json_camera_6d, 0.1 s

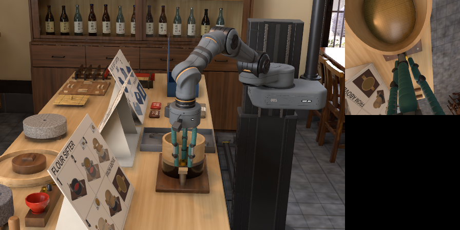R 36 152 1622, -2 93 37, 91 -14 40, 35. Base. Camera 772, 2 -95 -32
{"arm": {"position": [0.036, 0.152, 1.622], "rotation": [-0.421, -0.349, 0.837, 0.907, -0.137, 0.399], "gripper": 0.035}, "base": [0.000, 0.000, 0.000]}

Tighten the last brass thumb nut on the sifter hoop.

{"arm": {"position": [0.035, 0.152, 1.623], "rotation": [-0.798, -0.238, 0.553, 0.602, -0.288, 0.745], "gripper": 0.035}, "base": [0.000, 0.000, 0.000]}
